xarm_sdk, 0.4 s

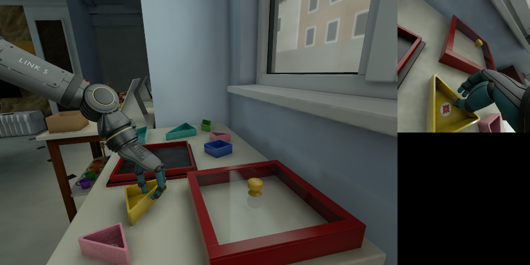R 632 48 839, -8 7 -99, 80 -59 -10, 15, tips 13 26 105, 18 53 106, 3 53 105. Base. Camera 650 -358 1089, 23 93 -29, 96 -26 -5
arm.set_servo_cartesian([632.3, 48.0, 839.1, -174.0, -0.3, 53.5])
arm.set_gripper_position(153)
arm.move_thumb(13.0, 25.6, 104.6)
arm.move_index(17.9, 52.6, 105.7)
arm.move_middle(3.3, 52.8, 105.2)
base.move(0.0, 0.0, 0.0)

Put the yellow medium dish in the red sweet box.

arm.set_servo_cartesian([632.3, 47.7, 826.4, -174.0, -0.2, 53.7])
arm.set_gripper_position(0)
arm.move_thumb(12.5, 31.6, 104.6)
arm.move_index(18.0, 42.8, 105.8)
arm.move_middle(3.3, 44.4, 105.2)
